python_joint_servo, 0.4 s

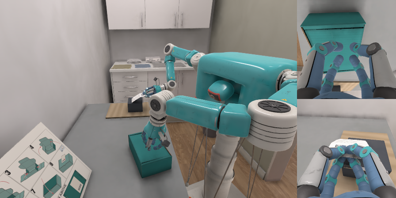R joints 52 101 -115 138 -55 -72 -84, 363 -455 948, 97 -10 -20, -22 -66 -72, 0, tips 0 -7 122, 7 0 123, 0 6 123, -7 0 123. L joints 81 38 -74 85 -93 73 107, 523 86 947, 11 -21 -97, 72 70 -7, 20, tips 0 17 123, 17 0 123, 0 -17 123, -16 0 123. Torso joints 458. Base. Camera 710 565 1374, -32 -86 -40, -94 35 -1
right.servo_j([0.900, 1.757, -2.006, 2.408, -0.958, -1.258, -1.466])
right.gripper.move(0.000)
right.move_thumb(0.000, -0.007, 0.122)
right.move_index(0.007, 0.000, 0.123)
right.move_middle(0.000, 0.006, 0.123)
right.move_ring(-0.007, 0.000, 0.123)
left.servo_j([1.416, 0.669, -1.285, 1.491, -1.617, 1.276, 1.875])
left.gripper.move(0.020)
left.move_thumb(0.000, 0.017, 0.123)
left.move_index(0.017, 0.000, 0.123)
left.move_middle(0.000, -0.017, 0.123)
left.move_ring(-0.016, 0.000, 0.123)
torso.move(0.458)
base.move(0.000, 0.000, 0.000)

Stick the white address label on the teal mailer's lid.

right.servo_j([1.059, 1.469, -1.973, 2.427, -0.701, -1.390, -1.675])
right.move_thumb(0.000, 0.001, 0.118)
right.move_index(-0.006, 0.000, 0.115)
right.move_middle(0.000, -0.007, 0.115)
right.move_ring(0.006, 0.000, 0.115)
left.servo_j([1.416, 0.669, -1.285, 1.490, -1.617, 1.276, 1.874])
left.move_ring(-0.017, 0.000, 0.124)
